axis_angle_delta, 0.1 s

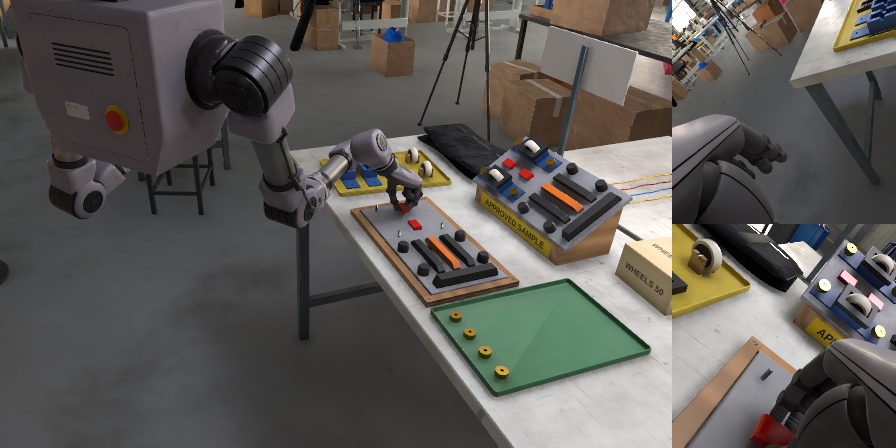R 602 -296 47, 3 -3 -100, 75 -66 4, 17, tips 15 31 124, 22 63 126, 5 63 125, -12 43 56, -28 40 51. L 440 300 131, 0 0 -100, -100 0 0, 96, tips 15 12 123, 26 -105 124, 5 -106 125, -16 -106 122, -40 -102 103. Base. Camera -691 -736 773, 77 38 -50, 45 -89 2

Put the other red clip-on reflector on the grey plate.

right position: 0.0 0.0 -0.9; rotation: -0.73 -0.52 0.45 1.1; gripper: 0.2; thumb: 0.2 1.9 -0.6; index: -0.1 -1.0 -0.3; middle: 0.0 -0.9 -0.4; ring: 0.0 0.0 0.0; little: 0.0 0.0 0.0
left position: 0.0 0.0 0.0; thumb: 0.0 0.0 0.0; index: 0.0 0.0 0.0; middle: 0.0 0.0 0.0
base: 0.0 0.0 0.0
